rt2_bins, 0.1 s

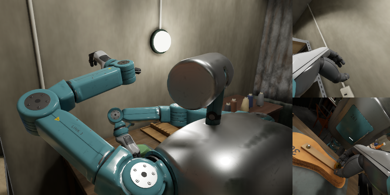R 413 54 76, -2 2 -100, -100 -3 2, 20, tips 16 29 125, 24 65 126, 6 63 125. L 590 111 470, 84 -1 -55, -53 -24 -81, 31, tips 15 -24 125, 24 -70 125, 6 -70 125. Base. Camera -218 432 614, 78 -55 -30, -58 -82 0

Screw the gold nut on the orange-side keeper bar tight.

0 128 128 128 128 129 126 245 128 128 128 128 131 128 128 127 128 128 128 128 128 128 128 171 128 128 128 128 128 128 128 128 128 128 128 128
